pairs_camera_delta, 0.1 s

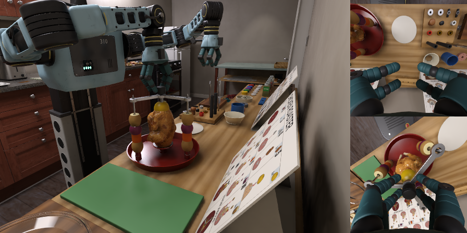R -59 -101 707, 7 96 25, 83 -20 52, 29, tips 18 -22 131, 19 23 131, -19 22 133, -19 -20 133. L 148 -208 879, 1 94 34, 49 -30 82, 28, tips 19 22 109, 19 -22 109, -19 -22 109, -19 22 109. Base. Camera 1197, -2 -94 -34

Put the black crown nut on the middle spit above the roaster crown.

R: position x=+11 y=-1 z=+3 rotation rx=+0.7 ry=+33.0 rz=+11.6 grip=+1 index index_x=+0 index_y=+0 index_z=+0 middle middle_x=+0 middle_y=-7 middle_z=-2 ring ring_x=+0 ring_y=+5 ring_z=-1 | L: position x=+0 y=+0 z=+0 grip=+1 thumb thumb_x=+0 thumb_y=+0 thumb_z=-1 index index_x=+0 index_y=-1 index_z=+0 middle middle_x=+0 middle_y=-1 middle_z=-1 ring ring_x=+0 ring_y=+1 ring_z=-1 | base forward=+0 left=+0 turn_left=+0.0
